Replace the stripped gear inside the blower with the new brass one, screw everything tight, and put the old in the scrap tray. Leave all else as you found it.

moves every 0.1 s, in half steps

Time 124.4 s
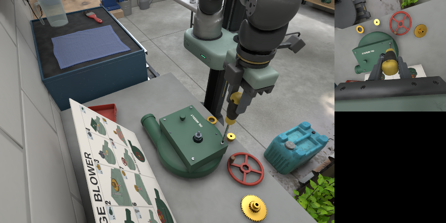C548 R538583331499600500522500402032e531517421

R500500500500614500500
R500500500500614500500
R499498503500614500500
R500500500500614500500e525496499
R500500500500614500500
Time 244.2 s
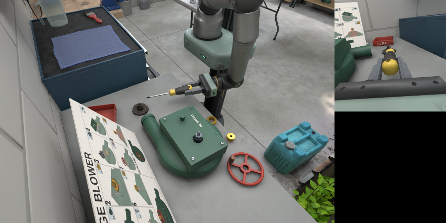C548 R511634404403508478478501598032e555543405

R458422434499474494500
R458422434499472494500
R460424433499472494500
R461424435499472494500
R468420435501466495500
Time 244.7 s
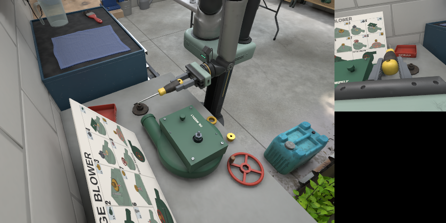C548 R500612386413514453453504588032e546516419

R479416438507460496500
R498418445512456497500
R516422453518454499500
R526426461521452499500
R532432467522450501500
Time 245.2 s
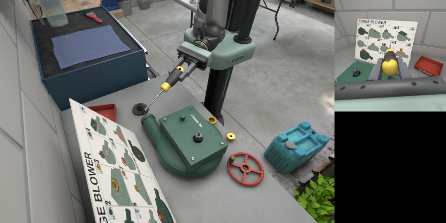C548 R503591372441526423420494559032e541493447

R536440479527450507500
R540450493535450512500
R542462508539452519500
R542472517542454524500
R541478522546454526500
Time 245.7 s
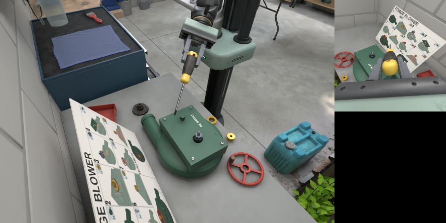C548 R514579373473550418407466510032e543481476

R535478528548454530500
R521480536549458531500
R510482541549460531500
R504484542548462534500
R498484543548462534500
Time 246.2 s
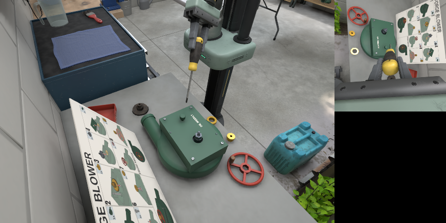C548 R518574384482578440429448454032e547479492

R495480538549460531500
R495476531551456528500
R492474521551452523500
R491472512549448520500
R493476497546440515500
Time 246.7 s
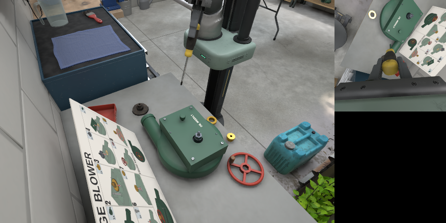C548 R515567391481595474473469409032e546480490

R496484477545432508500
R500500449538424501500
R504514425530418492500
R508526416525418487500
R507534421520426486500e471540389
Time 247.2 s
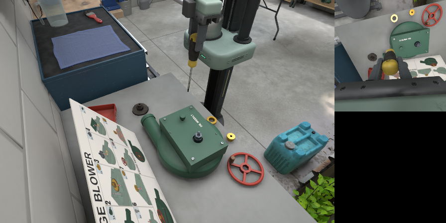C548 R516569374496600497545499411032e539485464

R504540449513452490500
R503540477504478495500
R500522496
R500506500500498500500
hold
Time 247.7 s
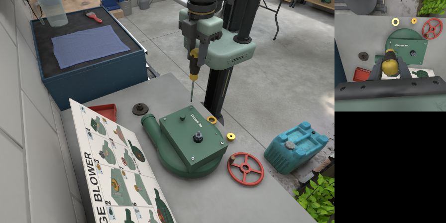C548 R517576369500600500559500420032e536490453

hold
R500514500
R502526499
R502530499
R500528500
